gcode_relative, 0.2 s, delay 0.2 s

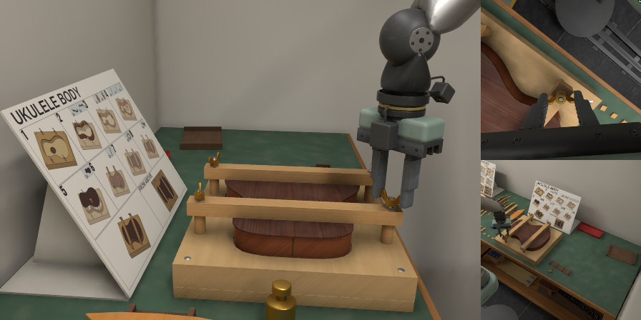R 372 63 132, -1 0 -100, -67 75 0, 39. Base. Camera 543 750 398, 7 -95 -31, -100 -8 1

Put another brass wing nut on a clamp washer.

G91 G1 X0.0 Y-0.1 Z0.0 A0.3 B0.1 C-2.6 S51.7
